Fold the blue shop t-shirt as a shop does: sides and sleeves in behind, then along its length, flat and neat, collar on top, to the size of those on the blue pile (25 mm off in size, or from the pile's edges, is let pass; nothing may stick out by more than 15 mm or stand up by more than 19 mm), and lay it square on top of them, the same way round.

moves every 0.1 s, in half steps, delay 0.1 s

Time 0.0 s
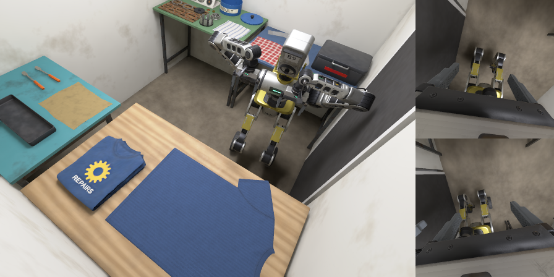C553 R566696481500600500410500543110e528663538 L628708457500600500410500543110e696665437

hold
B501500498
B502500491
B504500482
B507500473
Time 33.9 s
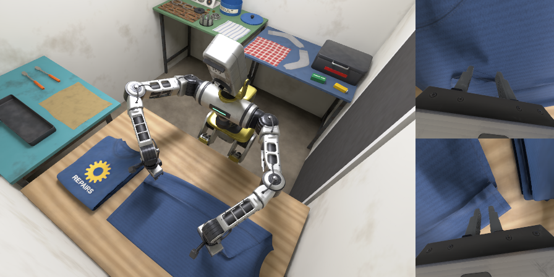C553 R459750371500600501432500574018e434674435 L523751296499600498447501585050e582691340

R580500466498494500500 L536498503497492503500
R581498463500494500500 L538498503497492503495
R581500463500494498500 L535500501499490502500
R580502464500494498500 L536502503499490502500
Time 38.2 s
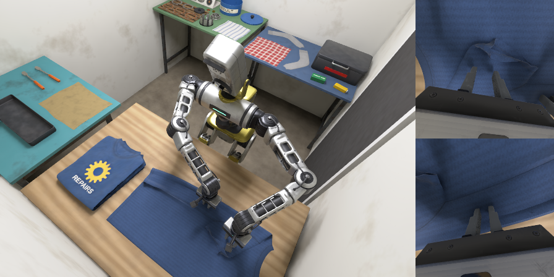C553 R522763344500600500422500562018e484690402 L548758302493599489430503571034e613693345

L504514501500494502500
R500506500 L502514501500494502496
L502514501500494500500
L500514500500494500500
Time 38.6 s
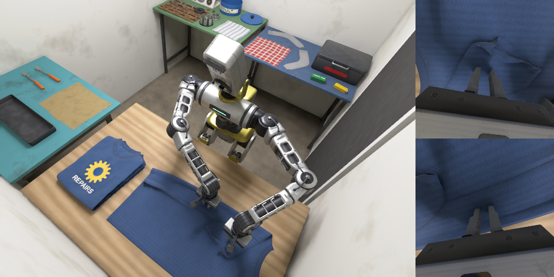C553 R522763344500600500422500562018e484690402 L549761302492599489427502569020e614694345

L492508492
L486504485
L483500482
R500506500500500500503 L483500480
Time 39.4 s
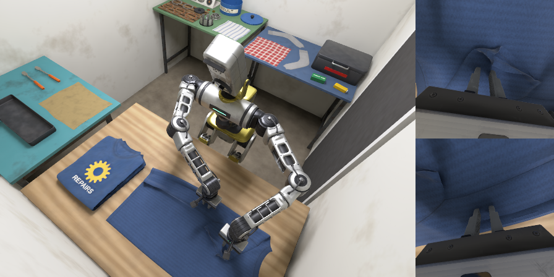C553 R522763343500600500422500563021e484690402 L544763296491599488425501567020e606696342

L483502480
L483502480
L483502482
L483502482498500500500
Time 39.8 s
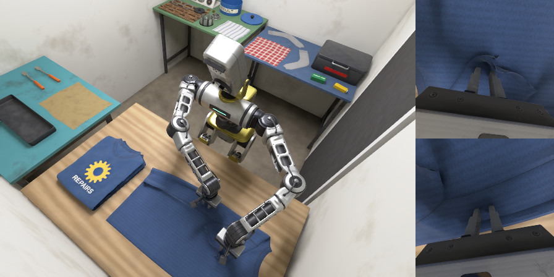C553 R522763343500600500422500563021e484690402 L540763292491599487425502567020e602696341

L483502480
L483502480
L483502482
L483502482
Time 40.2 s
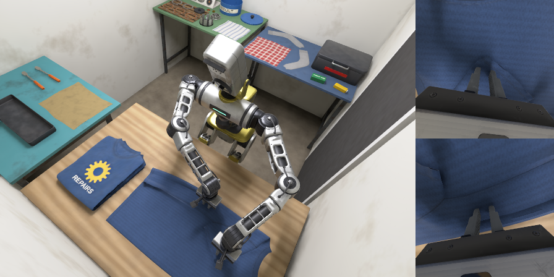C553 R522763343500600500422500563021e484690402 L537763288491599487425502567020e596697340

L483502480499500502500
L483502480
L483502480
R500504500500500500497 L483498482498500500500
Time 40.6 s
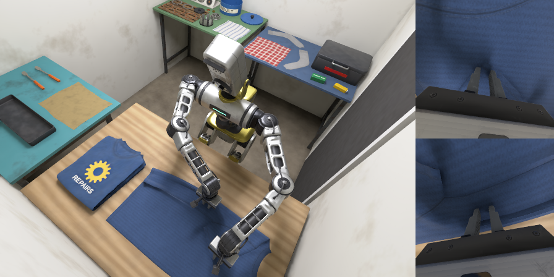C553 R522763343500600500422500563021e484690402 L533763283490599486425501567020e591698340

R500506500 L496482493e498486499
L509466502e518476498
L516458508
L515460509
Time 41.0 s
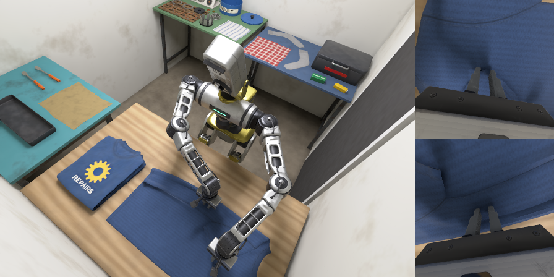C553 R522763343500600499422500563018e484690402 L533758282490598485425502567020e591695340

R500504500 L510474506
R500504500502500500503
R500506500
hold
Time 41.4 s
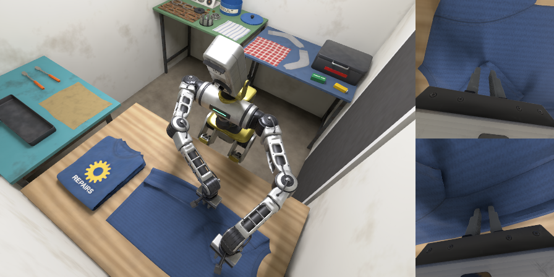C553 R522763343500600500422500563020e485691402 L534753283490598485425502567020e593693340

hold
hold
hold
R493484506500498500500 L516498516501498498510
R486462510500496500500 L533496535505496497520
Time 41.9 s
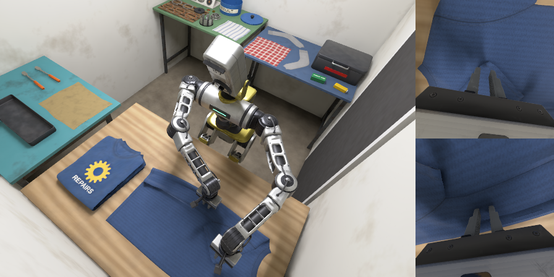C553 R522762344500600500422500562021e484690402 L535753285490599486425502566029e595693340

R484448510500496500497 L539492542507494496500
R480452511500494500514 L539494542507494494511
R460472522500492500500 L538498538505496495500
R435492539500490500518 L538502536505496497512
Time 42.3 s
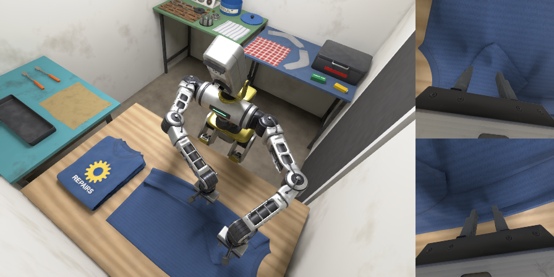C553 R516753347500600500419500558035e475683405 L544752294494599490423502563051e605692342

R425500546500490500500 L535504534506496499500e540494511
R425502546500490500515 L535504534505496497512e538494511
R425502546500488500500 L537504534505494497500e536496514
R425504546502488500514 L538506536505494497511
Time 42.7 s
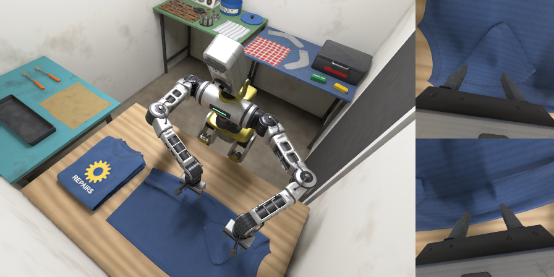C553 R502753355500600499415501553066e462679410 L551753301496600493421501561075e612691344

R425502546502488500500 L535504534505496497500
R425502546502488501516 L535504534505496497512
R425502546500490502500e447488552 L535504534505496497500
R425502546500490500515e450492554 L537504534505496497512
